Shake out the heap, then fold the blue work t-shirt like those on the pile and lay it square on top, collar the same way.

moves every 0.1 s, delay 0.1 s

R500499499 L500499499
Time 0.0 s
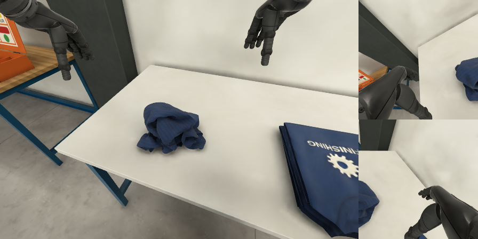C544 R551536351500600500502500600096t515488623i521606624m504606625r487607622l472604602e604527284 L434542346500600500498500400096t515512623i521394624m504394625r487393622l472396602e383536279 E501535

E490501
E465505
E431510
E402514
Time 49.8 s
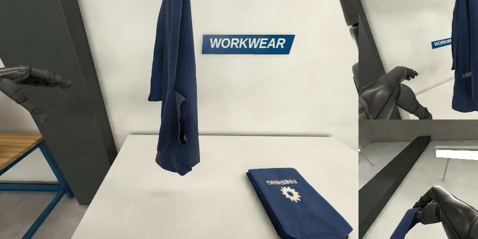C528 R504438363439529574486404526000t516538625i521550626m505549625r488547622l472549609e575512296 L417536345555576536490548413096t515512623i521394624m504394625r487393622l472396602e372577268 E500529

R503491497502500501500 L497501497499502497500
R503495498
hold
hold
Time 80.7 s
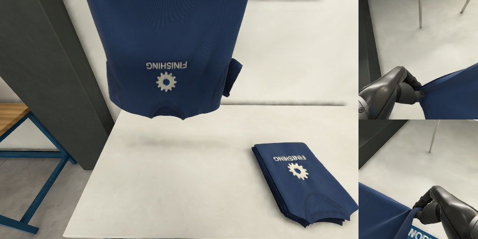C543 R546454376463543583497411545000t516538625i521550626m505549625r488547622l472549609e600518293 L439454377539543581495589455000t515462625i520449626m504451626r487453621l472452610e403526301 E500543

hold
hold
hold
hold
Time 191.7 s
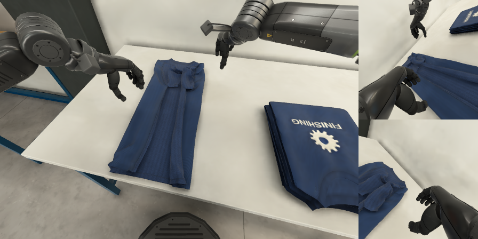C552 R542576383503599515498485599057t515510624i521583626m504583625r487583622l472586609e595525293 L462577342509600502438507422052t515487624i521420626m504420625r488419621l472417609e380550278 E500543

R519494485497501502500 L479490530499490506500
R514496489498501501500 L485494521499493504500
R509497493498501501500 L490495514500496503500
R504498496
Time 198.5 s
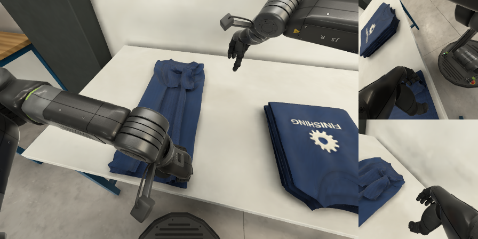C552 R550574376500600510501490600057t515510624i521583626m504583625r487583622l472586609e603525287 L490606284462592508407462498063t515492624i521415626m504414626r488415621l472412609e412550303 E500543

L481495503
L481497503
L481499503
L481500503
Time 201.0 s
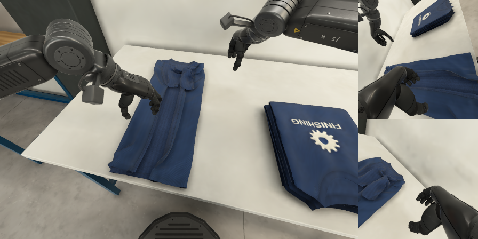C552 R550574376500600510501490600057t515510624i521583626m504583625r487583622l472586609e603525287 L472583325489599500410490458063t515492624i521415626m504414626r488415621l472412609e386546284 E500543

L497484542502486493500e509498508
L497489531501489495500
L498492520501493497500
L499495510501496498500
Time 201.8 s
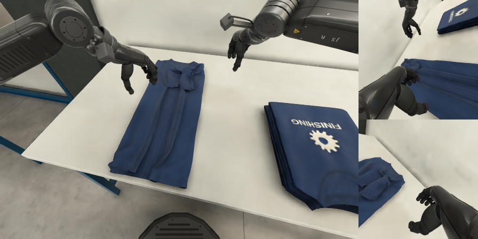C552 R550574376500600510501490600057t515510624i521583626m504583625r487583622l472586609e603525287 L471576345500600500421500438063t515492624i521415626m504414626r488415621l472412609e389545287 E500543

B504507495
B511517488
B520530478
B527540470
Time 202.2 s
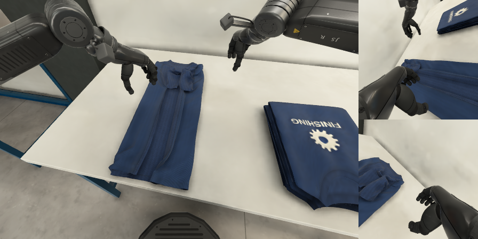C551 R550574377499599510501490599057t515510624i521583626m504583625r487583622l472586609e602525289 L470576345499600501421500438063t515492624i521415626m504414626r488415621l472412609e388545287 E500543

B532548465
B534551464
B534550463
B532546465
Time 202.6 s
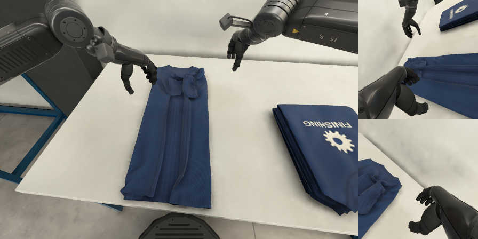C552 R550574377500600510501490600057t515510624i521583626m504583625r487583622l472586609e605525287 L471576345500600500421500438063t515492624i521415626m504414626r488415621l472412609e391545284 E500543

B527540470
B520530478
B512518487
hold
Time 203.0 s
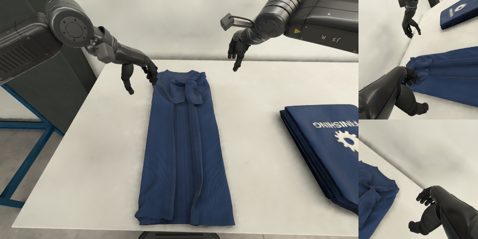C552 R551574376500600510501490600057t515510624i521583626m504583625r487583622l472586609e605525286 L471576344500600500421500438063t515492624i521415626m504414626r488415621l472412609e391545285 E500543

R504498497
hold
hold
hold
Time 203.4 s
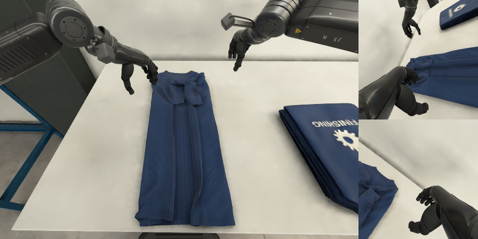C552 R550574376499599510501490599057t515510624i521583626m504583625r487583622l472586609e603525287 L471576345500600501421500439063t515492624i521415626m504414626r488415621l472412609e388545288 E500543

hold
hold
hold
hold
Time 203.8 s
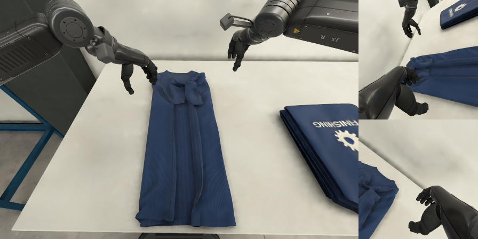C552 R550574376500600510501490600057t515510624i521583626m504583625r487583622l472586609e603525287 L471576345500600500421500438063t515492624i521415626m504414626r488415621l472412609e389545287 E500543

hold
hold
R501499500 L503500501500501501500t500495500i500504500m500505500r500505500l500504500
R503499500 L508501503501502502500t500494500i500505500
R505500501500499500500 L514503506502503504500m500505500r500505500l500504500
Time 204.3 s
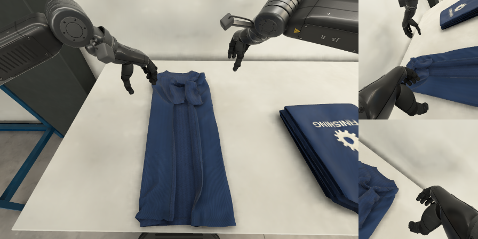C552 R550574376500600510501490600057t515510624i521583626m504583625r487583622l472586609e603525287 L471576345500600500421500438062t515492624i521415626m504414626r488415621l472412609e389545288 E500543

R508500502500498500500 L520504509503504505500t500496500i500504500m500504500r500503500l500503500
R510501504500498500500 L527506513503505507500t500494500l500503500
R512501505500498500500 L533508517504506508500t500499500l500500499
R514501505500498500500 L537510519505507509500t500496500i500503500m500502500l500501500
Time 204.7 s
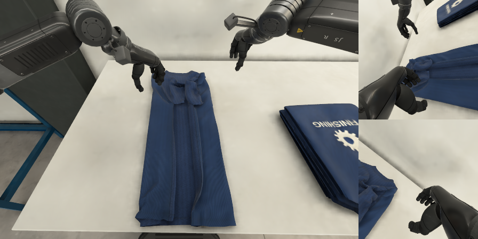C552 R553574378500600510499490600057t515510624i521583626m504583625r487583622l472586609e604526287 L478578349493600503418496443048t515484624i521421626m504421626r488421621l472419610e396544293 E500543

R515501506500497500500 L538510520505508510500t500501500i500501500m500501500l500501500
R515500506501497500500 L539510520506508510500e547493521
R514501506501497500500 L539510520506508510500
R513501505501497500500 L538511519506508510500
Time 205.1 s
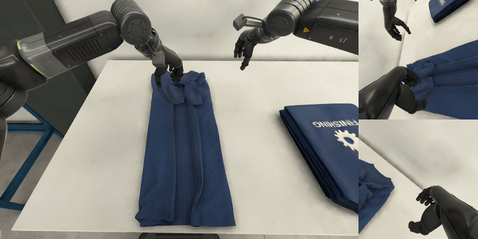C552 R559575380499600510496490599057t515510624i521583626m504583625r487583622l472586609e606528286 L492582357481598511414488451046t515483624i521423626m504423626r488421621l472420609e413543302 E500543

R513501505500497500500 L537512519505507510500
R513501506500497499500 L535514520504506508500
R513501506500497499500 L532517520504506506500
R511501505500497500500 L528521519503504505500
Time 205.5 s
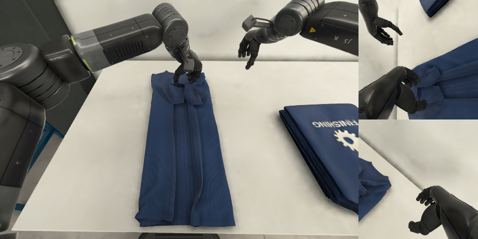C552 R564576383499600510492490599057t515510624i521583626m504583625r487583622l472586609e607530286 L506587365470593519411480458046t515484624i521423626m504423626r488421621l472420609e433542308 E500543

R510501505500497500500 L525525518503503504500
R508501504500497500500 L520528515
R505501503 L514529512
R503499502501498500500 L507527509
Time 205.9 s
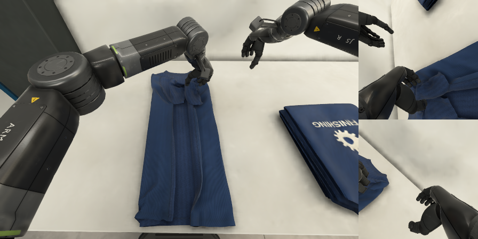C552 R568577385499600509488490599057t515510624i521583626m504583625r487583622l472586609e608532286 L517597373465591523411476462046t515484624i521423626m504423626r488421621l472420609e448547308 E500543

R501499501 L504523506
R501499500 L501517502e507508499
L500511499
L498505499
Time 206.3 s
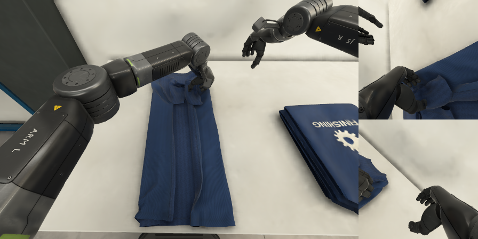C552 R570578386498599510486490598057t515510624i521583626m504583625r487583622l472586609e608533286 L519607376465591523411476462046t515484624i521423626m504423626r488421621l472420609e453553308 E500543

hold
L498499499
hold
hold
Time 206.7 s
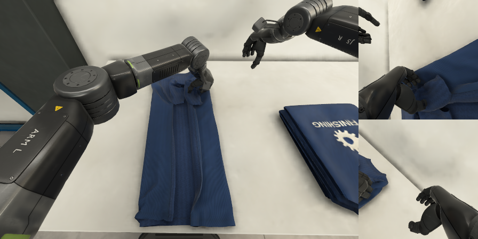C552 R570578386498599510486490598057t515510624i521583626m504583625r487583622l472586609e608533286 L519608376466591524411476462046t515484624i521423626m504423626r488421621l472420609e453553308 E500543

hold
hold
R497498499
hold
L498498498
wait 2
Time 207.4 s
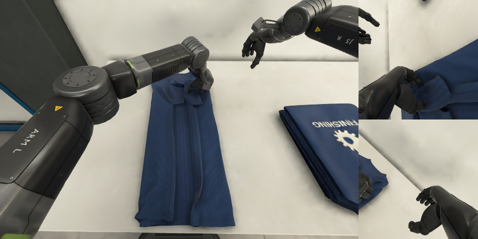C552 R569578386498599510486490598057t515510624i521583626m504583625r487583622l472586609e608533286 L519608376466591524411476462046t515484624i521423626m504423626r488421621l472420609e453553308 E500543

hold
L496500500t500495500i500505500m500506500r500505500l500504500
L493500501
Li500506500m500506500r500505500l500504500
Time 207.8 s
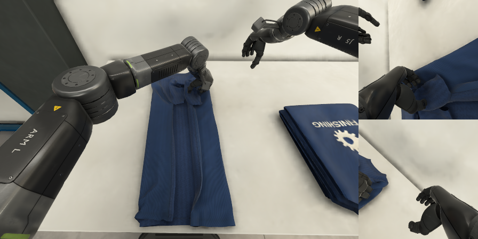C552 R569578386498599510486490598057t515510624i521583626m504583625r487583622l472586609e608533286 L518608376466591524411476462041t515482624i521426626m504426626r488424621l472422609e452553308 E500543

Lt500496500i500506500m500506500r500505500l500505500
L499499498t500496500i500506500m500506500l500505500
Lt500496500i500506500m500506500r500504500l500505500
Lt500496500i500506500m500506500r500504500l500505500
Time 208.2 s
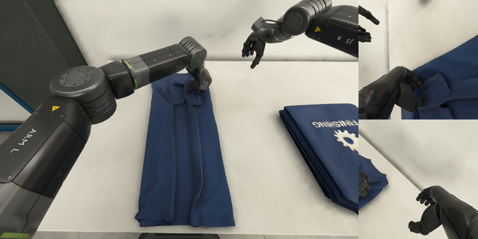C552 R569578386498599510486490598057t515510624i521583626m504583625r487583622l472586609e608533286 L517609376466591524411476462029t515477624i521433626m504434626r488430621l472428609e451553308 E500543

Lt500495500i500506500m500506500r500504500l500505500
Lt500495500i500506500m500506500r500504500l500505500
Lt500495500i500506500m500506500r500504500l501506500
Lt500495500i500506500m500506500r500504500l501506500
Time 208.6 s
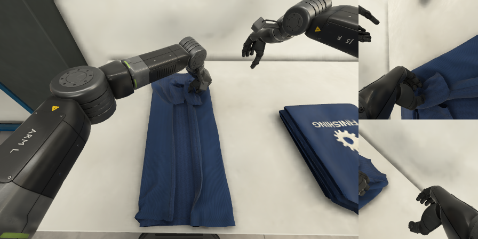C552 R569578386498599510486490598057t515510624i521583626m504583625r487583622l472586609e608533286 L517609376466591524411476462016t515472625i521440626m504441626r488435621l472435609e451553308 E500543

Lt500495500i500506500m500506500r500504500l500506500
Lt500495500i500507500m500506500r500504500l500505500
Lt500494500i500507499m500506499r500504500l500506500
Lt500494500i500507498m500506499r500504500l500506500
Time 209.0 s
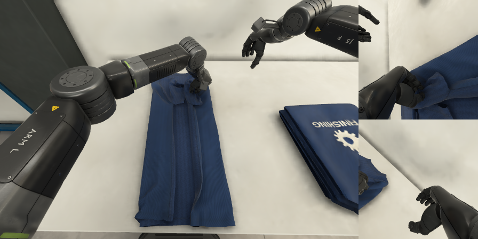C552 R569578386498599510486490598057t515510624i521583626m504583625r487583622l472586609e608533286 L517609376466591524411476462005t515467625i521447626m504448626r488439621l472441609e451553308 E500543

Lt500494499r500505500l500506500
Lt500492499r500505500l500506500
Lt501487496i499506498m500503498r500508500
Lt502476491i499512495m501506496r500508500
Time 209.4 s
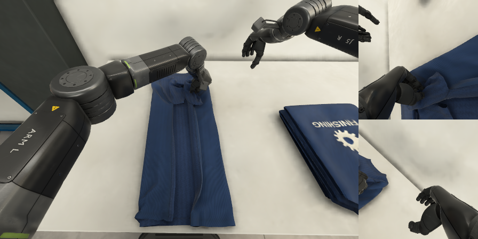C552 R569578386498599510486490598057t515510624i521583626m504583625r487583622l472586609e608533286 L517609376466591524411476462000t515464626i521450626m504451626r488446622l472450610e451553308 E500543

Lt504467484i498519491m501510494
Lm501510495
L498497499500501499500
L497494500500501498500
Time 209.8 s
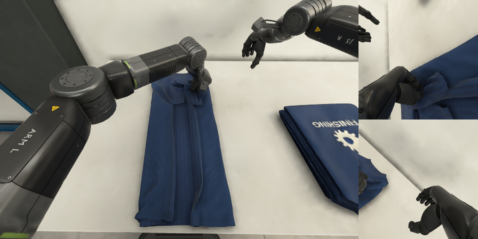C552 R569578386498599510486490598057t515510624i521583626m504583625r487583622l472586609e608533286 L517609376466591524411476462000t515462625i521450626m505451626r488453622l472451610e451553308 E500543

L495489501500501495500
L493484502500501493500
L490482502500502490500
L489481502499504488500
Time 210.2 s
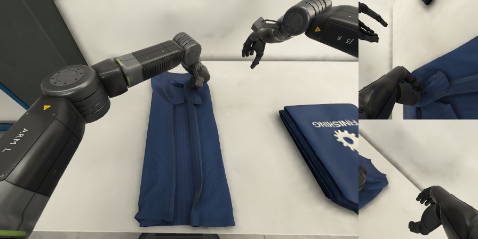C552 R569578386498599510486490598057t515510624i521583626m504583625r487583622l472586609e608533286 L516605377472593524409482463000t516462625i521450626m506451626r488453622l472451610e448553309 E500543

L485484501499505487500
L483486501498505487500
L482489500498505487500
L481490499498505486500
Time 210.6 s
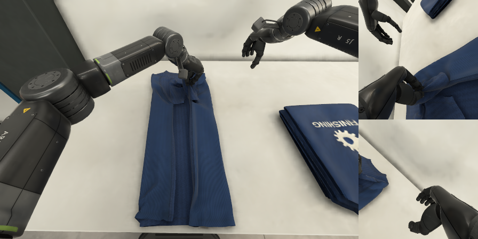C552 R569578386498599510486490598057t515510624i521583626m504583625r487583622l472586609e608533286 L511599378490597523405498469000t516462625i521450626m506451626r488453622l472451610e437555308 E500543

L481491499498505486500
L480493499498505486500
L481495499498505486500e480514494
L481498498499506486500
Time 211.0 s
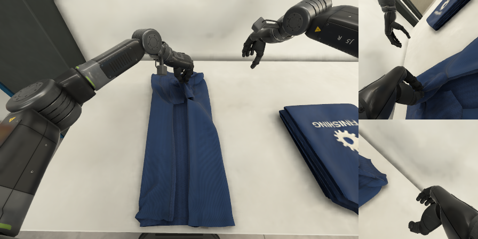C552 R569578386498599510486490598057t515510624i521583626m504583625r487583622l472586609e608533286 L505596378510597521404515476000t516462625i521450626m506451626r488453622l472451610e427560307 E500543

L481501498500506487500
L481504498501506487500
L482506498501506487500
L483506497501507487500
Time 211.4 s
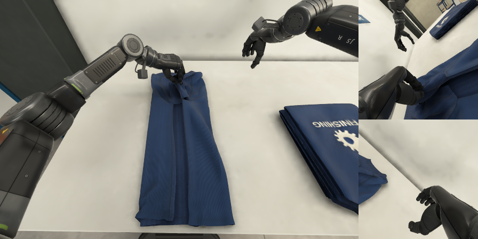C552 R569578386498599510486490598057t515510624i521583626m504583625r487583622l472586609e608533286 L500597377526595519406530483000t516462625i521450626m507451626r488453622l472451610e420567304 E500543

L483506497501506488500
L486505498501505489500
L489504498501504492500
L493502498501503494500
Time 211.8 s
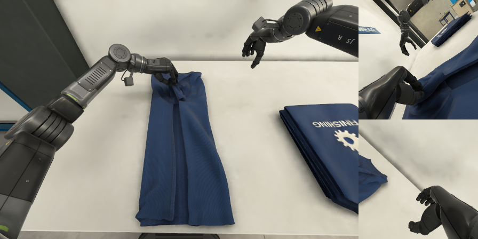C552 R570578386498599510486490598057t515510624i521583626m504583625r487583622l472586609e608533286 L494599377544588518412546491000t516462625i521450626m507451626r488453622l472451610e417575301 E500543

L496501498500502497500
L498500499
hold
hold
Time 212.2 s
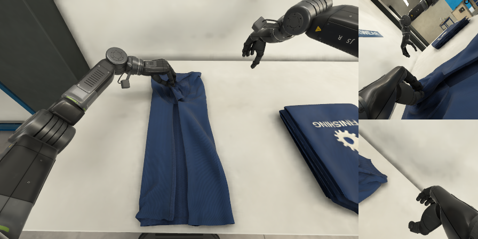C552 R570578386498599510486490598057t515510624i521583626m504583625r487583622l472586609e608533286 L493600377548586517413550493000t516462625i521450626m507451626r488453622l472451610e417577300 E500543

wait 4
L502497499
L504495498500499501500
L509491498500499503500
L512488498500498504500
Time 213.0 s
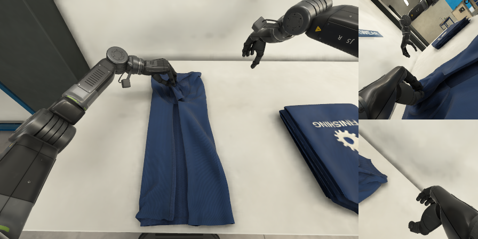C552 R569578386498599510486490598057t515510624i521583626m504583625r487583622l472586609e608533286 L493599377548586517413549493000t516462625i521450626m507451626r488453622l472451610e418577300 E500543

L517484499500497505500
L519483498500497505500
L521482498500497506500e509481508
L521484498500496506500e509480508
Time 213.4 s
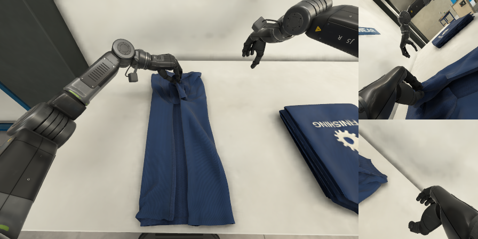C552 R569578386498599510486490598057t515510624i521583626m504583625r487583622l472586609e608533286 L499594376541589518411544490000t516462625i521450626m507451626r488453622l472451610e419573302 E500543

L522484499500496506500
L522486498500496506500
L523487498501496506500
L524488498502496507500
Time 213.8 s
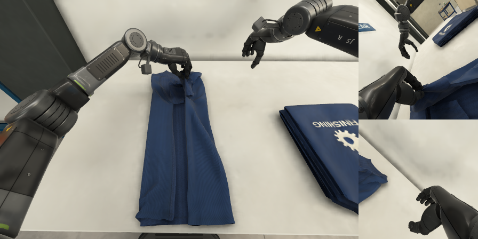C552 R569578386498599510486490598057t515510624i521583626m504583625r487583622l472586609e608533286 L507589376533592520408536485000t516462625i521450626m507451626r488453622l472451610e423565305 E500543

L524490498502496507500
L525491498502496507500
L525494498503495507500
L524496499503495506500
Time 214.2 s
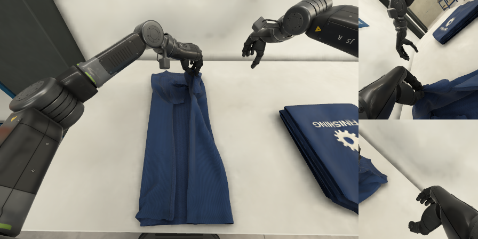C552 R569578386498599510486490598057t515510624i521583626m504583625r487583622l472586609e608533286 L517586376523595523406527481000t516462625i521450626m507451626r488453622l472451610e430559307 E500543

L522499498503495506500e520486503
L519500498503495505500
L514500498503496504500
L509501498
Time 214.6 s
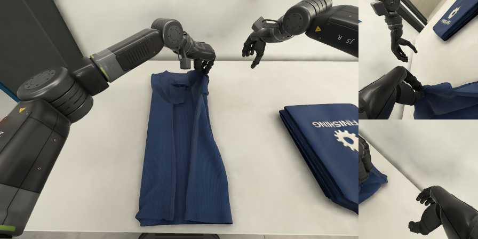C552 R569578386498599510486490598057t515510624i521583626m504583625r487583622l472586609e608533286 L526585376513595528405520475000t516462625i521450626m507451626r488453622l472451610e437553308 E500543

L504500499501499501500
L501499499
hold
hold
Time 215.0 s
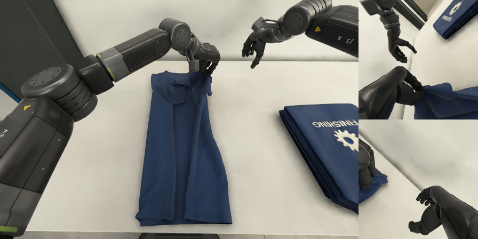C552 R569578386498599510486490598057t515510624i521583626m504583625r487583622l472586609e608533286 L528586376511595530405519473000t516462625i521450626m507451626r488453622l472451610e440553309 E500543

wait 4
R502498498500501500500 L502498498
R507497497500502500500 L505497498
R514496496500503500500 L511496498501500500500
R521496495500505500500 L516495499502499499500
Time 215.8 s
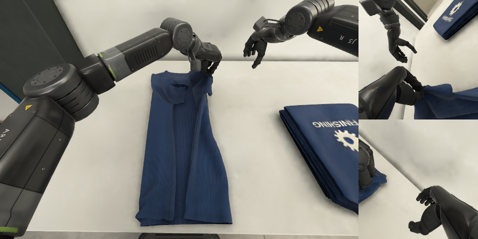C552 R571577386499599510487490599057t515510624i521583626m504583625r487583622l472586609e608533285 L530586376511595530405519474000t516462625i521449626m507451626r488453622l472451610e441552309 E500543

R528495495500507500500 L522494498
R532494494500508499500 L526494498502499498500
R534493494500508499500 L529497498503499498500e525493499
R533494493499507500500 L530501497504499498500e525491498
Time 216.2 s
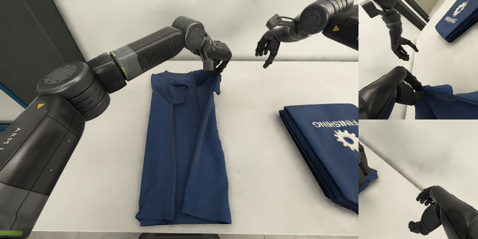C552 R582576384500599510497490599057t515510624i521583626m504583625r487583622l472586609e612533282 L539584376512594532406521473000t516462625i521450626m507451626r488453622l472451610e447552309 E500543

R531494493500507500500 L530504497504499498500e527495498
R529495493500507500500e508499491 L531507496503499498500
R525496494500506499500e506499493 L528510496502499498500
R520495495500505500500e504499495 L524509496503499498500
